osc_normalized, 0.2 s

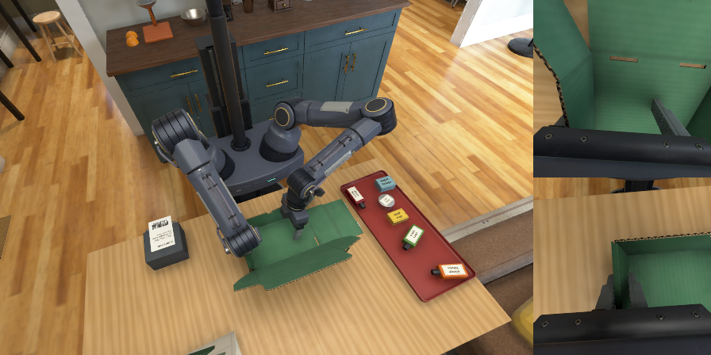R 414 -133 46, -45 2 -89, 1 100 1, 17. L 409 44 15, 3 -17 -99, 100 0 3, 88. Base. Camera 849 -153 901, -60 17 -78, 35 93 -6

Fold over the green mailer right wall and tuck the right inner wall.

[0.005, -0.002, 0.008, -0.014, 0.002, 0.000, 0.85, 0.000, 0.000, 0.000, 0.000, 0.000, 0.000, -0.61, 0.000, 0.000, 0.000]
